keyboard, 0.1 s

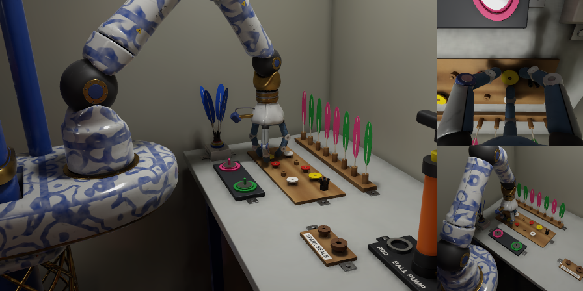R 110 447 1124, 0 100 -1, 26 1 97, 37, tips 0 -27 147, 23 13 146, -23 13 147. Base. Camera 475, -2 35 94, 100 6 0

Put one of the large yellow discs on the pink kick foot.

-
